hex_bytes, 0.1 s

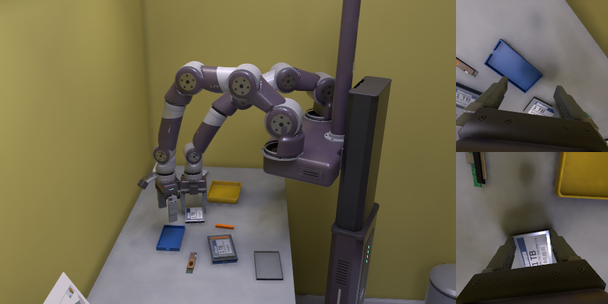R -122 896 1569, 0 100 0, 99 0 10, 69. L -203 832 1430, 0 100 0, -45 0 89, 94. Base. Camera 1736, 0 39 92, 100 -1 0

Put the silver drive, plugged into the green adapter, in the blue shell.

8318147787FC80481C5E87ED82F8058027FB81C000800800800
